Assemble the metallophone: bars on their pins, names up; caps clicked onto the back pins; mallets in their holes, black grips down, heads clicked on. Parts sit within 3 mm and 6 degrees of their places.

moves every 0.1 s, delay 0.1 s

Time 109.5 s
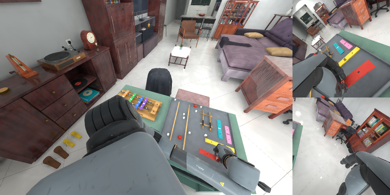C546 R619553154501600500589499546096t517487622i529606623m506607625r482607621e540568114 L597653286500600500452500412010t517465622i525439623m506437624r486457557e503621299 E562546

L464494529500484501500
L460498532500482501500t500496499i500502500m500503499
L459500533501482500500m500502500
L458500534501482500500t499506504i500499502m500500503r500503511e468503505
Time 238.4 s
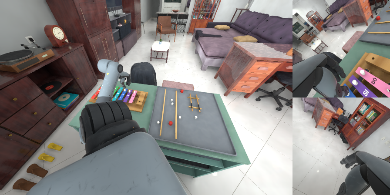C546 R619553154501600500589499546096t517487622i529606623m506607625r482607621e541569114 L463615396500600500446500416019t517471623i525435624m506435624r487460567e436613302 E562546

L546501479500501500500
L548504479
L548505478499501500500
L548505478499502500500
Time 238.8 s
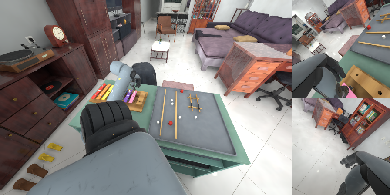C546 R619553154501600500589499546096t517487622i529606623m506607625r482607621e541569114 L483615387499600500445500416019t517471623i525435624m506435624r487460567e441616299 E562546

L548505479
L547504479
L547504478500501499500
L548505478
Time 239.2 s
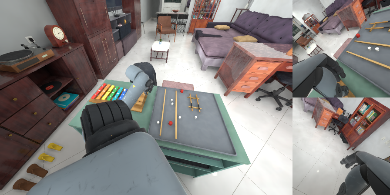C546 R619553154501600500589499546096t517487622i529606623m506607625r482607621e541569114 L507617376499600500444500417019t517471623i525435624m506435624r487460567e448620299 E562546

L548504479500501500500
L548505479500502500500
L547505479
L548504478
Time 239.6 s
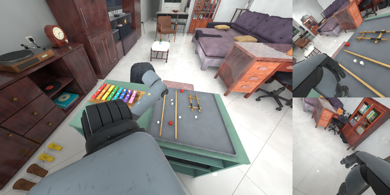C546 R619553154501600500589499546096t517487622i529606623m506607625r482607621e541569114 L525619368500600500442500418019t517471623i525435624m506435624r487460567e454621301 E562546

L548504478500501500500
L548505478
L547505479499501500500
L547504478
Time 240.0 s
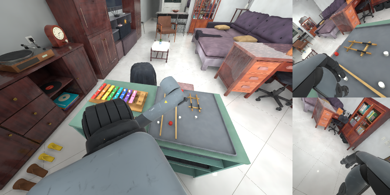C546 R619553154501600500589499546096t517487622i529606623m506607625r482607621e541569114 L546621358499600501441500419019t517471623i525435624m506435624r487460567e465623305 E562546

L548504478500502499500
L546505479
L543506480
L537509483
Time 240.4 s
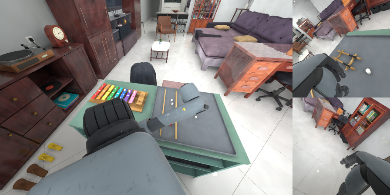C546 R619553154501600500589499546096t517487622i529606623m506607625r482607621e540569114 L567623348500600500440500420019t517471623i525435624m506435624r487460567e479623307 E562546

L527513487500501500500
L517514492
L507513497
L501509499
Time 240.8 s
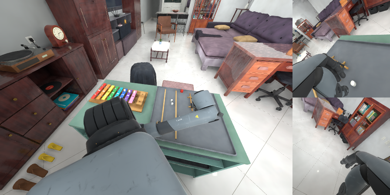C546 R619553154501600500589499546096t517487622i529606623m506607625r482607621e540569114 L580629342499600500439500421019t517471623i525435624m506435624r487460567e487623305 E562546

L500504500
L500501500
hold
hold
hold
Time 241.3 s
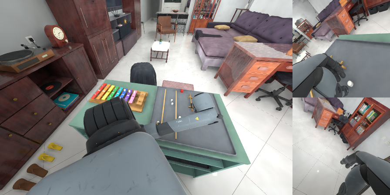C546 R619553154501600500589499546096t517487622i529606623m506607625r482607621e541569114 L580631342500600500439500421019t517471623i525435624m506435624r487460567e487623305 E562546

hold
L499500500
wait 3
L502505500
L505510500
L505514499
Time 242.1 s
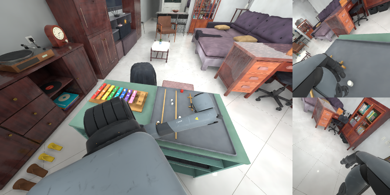C546 R619553154501600500589499546096t517487622i529606623m506607625r482607621e541569114 L580632342499600500439500421019t517471623i525435624m506435624r487460567e486623305 E562546

L504515499
L502514500
L500510500
L499507500
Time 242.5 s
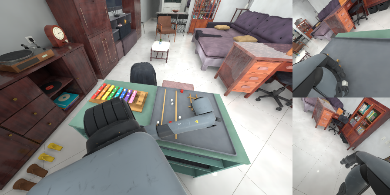C546 R619553154501600500589499546096t517487622i529606623m506607625r482607621e541569114 L582638342499600500439500421019t517471623i525435624m506435624r487460567e485624304 E562546

L500504500
L500503500
hold
Li500499500
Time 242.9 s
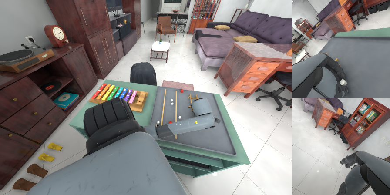C546 R619553154501600500589499546096t517487622i529606623m506607625r482607621e541569114 L582639342500600500439500421019t517471623i525436624m506435624r487460567e485624304 E562546

Lt500501501i500499501
Lt500498500i500501500m500502500
L500502500t500496500i500504500m500504500
L500500500t500495500i500504500m500505500
Li500504500m500505500
Lt500495500i500504500m500505500
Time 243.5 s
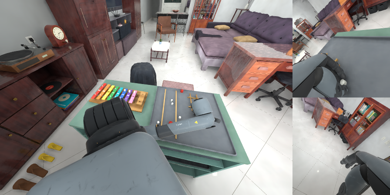C546 R619553154501600500589499546096t517487622i529606623m506607625r482607621e541569114 L582639342500600500439500421012t516468624i525439624m506440624r487460567e485624304 E562546

Lt500494500i500505500m500505500
Lt500494500i500505500m500505500
Lt501499499i500499500m500505500
L500500501t501494498i500502499m500501499
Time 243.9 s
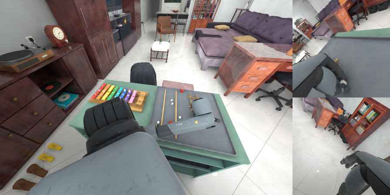C546 R619553154501600500589499546096t517487622i529606623m506607625r482607621e541569114 L582638342500600500439500421007t516466625i524442625m506444625r487460567e485624304 E562546

L500496501t501490497i500504498m500502498r500500498
L500491500r500500497
L500487500r500500497
L500483500i500505499r500500497
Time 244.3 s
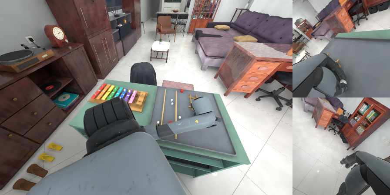C546 R619553154501600500589499546096t517487622i529606623m506607625r482607621e541569114 L582636342500600500439500421006t516465624i525442625m506444625r487460564e486624304 E562546

L500476500m500504498r500500497
L500471500
L500470500t501491497r500500497
L500473500i500506498
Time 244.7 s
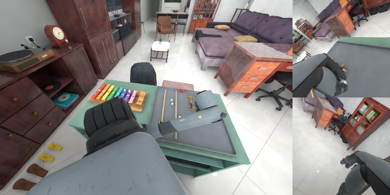C546 R619553154501600500589499546096t517487622i529606623m506607625r482607621e541569114 L582625342500600500439500421005t516465624i525442625m506444624r487460561e490622305 E562546

L500480500r500499497
L500487500
L500494500r500499498
Lt501490497r500499499
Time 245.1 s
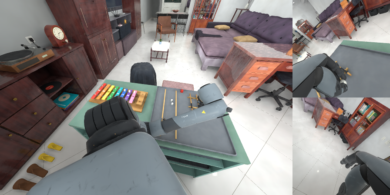C546 R619553154501600500589499546096t517487622i529606623m506607625r482607621e541569114 L582617342500600500439500421005t516465624i524442625m506444624r487459557e495621307 E562546

Lr500499499
Lr500499499
Lm500504498
B500500506
Lt501489497i499507498 B500500517
B500500532
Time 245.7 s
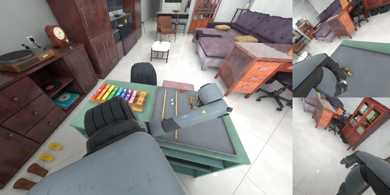C546 R619553154501600500589499546096t517487622i529606623m506607625r482607621e540569114 L582617342500600500439500421005t516465624i524442625m506444624r486457556e495621307 E562546

R501499502 L499500502 B500500545
R501499503 B500500555
B500500563
B500500569
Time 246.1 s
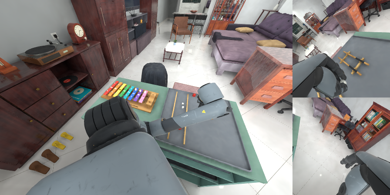C546 R619553154501600500589499546096t517487622i529606623m506607625r482607621e541568114 L581617342500600500439500421005t516465624i524442625m506444624r486457556e495621307 E562546

L499500500 B500500574
R500500501 B500500576
B500500577
B500500575
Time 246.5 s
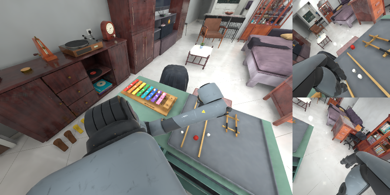C546 R619553155501600500589499546096t517487622i529606623m506607625r482607621e537568113 L581617342500600500439500421005t516465624i524442625m506444624r486457556e497621307 E562546

B500500571
B500500564
R499500499 B500500556
B500500547
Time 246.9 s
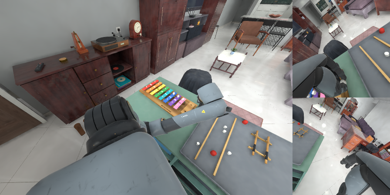C546 R619553154501600500589499546096t517487622i529606623m506607625r482607621e541568114 L581617342500600500439500421005t516465624i524442625m506444624r486457556e495621307 E562546

B500500535
R499500499 L501500499 B500500523
R499500498 B500500510
hold
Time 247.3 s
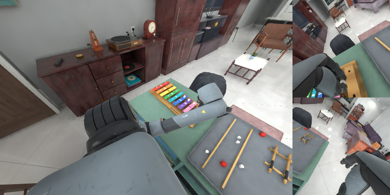C546 R619553154501600500589499546096t517487622i529606623m506607625r482607621e541568114 L582618342500600500439500421005t516465624i524442625m506444624r486457556e495621307 E562546

hold
hold
L500500500
hold
hold
